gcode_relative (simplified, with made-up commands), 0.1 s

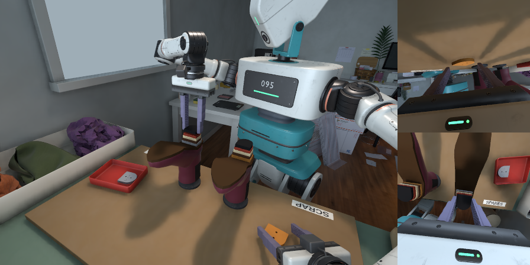R 395 -102 241, 0 0 -100, 35 -94 0, 45. L 369 239 49, -49 -73 -48, 83 -56 -1, 86. Base. Camera 790 378 522, -60 -68 -43, -76 65 3

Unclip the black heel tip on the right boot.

T1 G91 G1 X-0.1 Y0.4 Z0.6 A0.0 B0.0 C0.0 S29.7
T2 G91 G1 X0.2 Y-0.6 Z8.2 A2.2 B1.2 C1.3 S75.9
